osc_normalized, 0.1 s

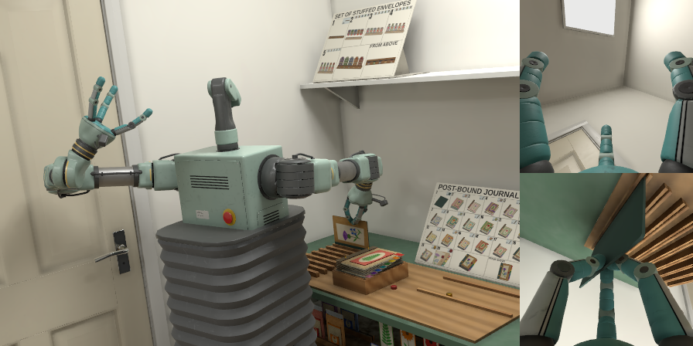R 674 15 139, 10 41 -91, -97 24 0, 0, tips 0 -9 146, 4 4 145, -6 4 145. L -262 80 721, 53 -39 75, 43 -64 -64, 142, tips 0 82 147, 71 -41 147, -71 -41 147. Base. Camera -1237 -1199 756, 74 64 -17, 64 -76 -11

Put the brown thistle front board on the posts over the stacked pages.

[-0.001, 0.000, 0.050, 0.000, 0.000, 0.000, 0.68, 0.000, 0.000, 0.000, 0.000, 0.000, 0.000, 0.000, 0.000, 0.000, 0.000, 0.000, 0.000, 0.000, 0.000, 0.000, -1.00, 0.000, 0.000, 0.000, 0.000, 0.000, 0.000, 0.000, 0.000, 0.000, 0.000, 0.000, 0.000]
